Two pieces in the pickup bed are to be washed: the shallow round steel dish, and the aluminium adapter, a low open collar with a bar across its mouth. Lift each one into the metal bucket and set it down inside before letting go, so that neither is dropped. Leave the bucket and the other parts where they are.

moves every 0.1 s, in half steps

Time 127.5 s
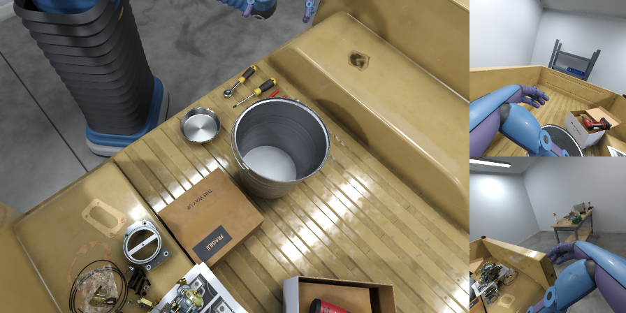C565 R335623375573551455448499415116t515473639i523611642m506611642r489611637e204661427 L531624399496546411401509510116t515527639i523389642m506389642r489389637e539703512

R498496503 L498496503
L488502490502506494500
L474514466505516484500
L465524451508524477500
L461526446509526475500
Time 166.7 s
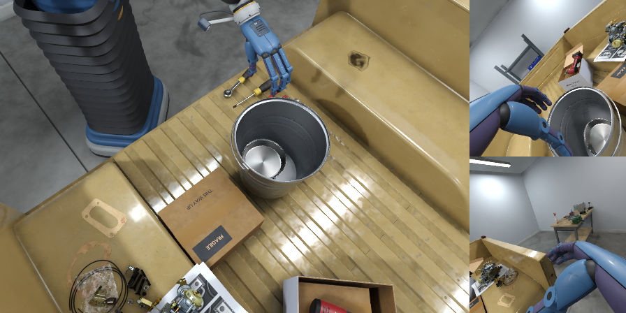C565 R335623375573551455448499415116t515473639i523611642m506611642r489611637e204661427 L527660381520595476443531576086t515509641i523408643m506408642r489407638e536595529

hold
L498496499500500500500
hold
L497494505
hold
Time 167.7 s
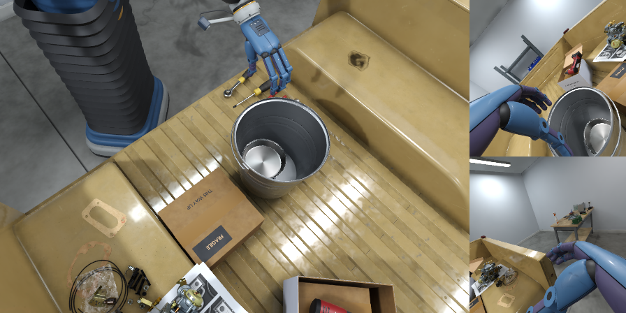C565 R335623375573551455448499415116t515473639i523611642m506611642r489611637e204661427 L527660381520595476443531576086t515509641i523408643m506408642r489407638e536595530

hold
hold
hold
hold
hold
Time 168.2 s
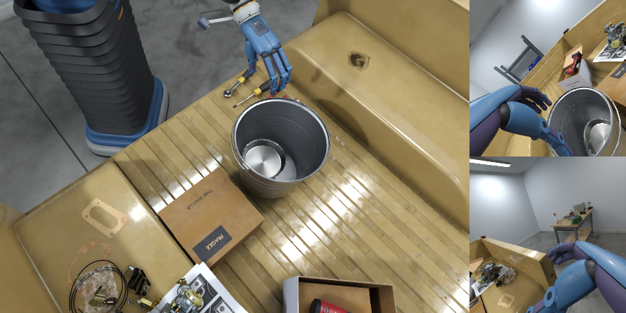C565 R335623375573551455448499415116t515473639i523611642m506611642r489611637e204661427 L527660381520595476443531576086t515509641i523408643m506408642r489407638e536595530

done
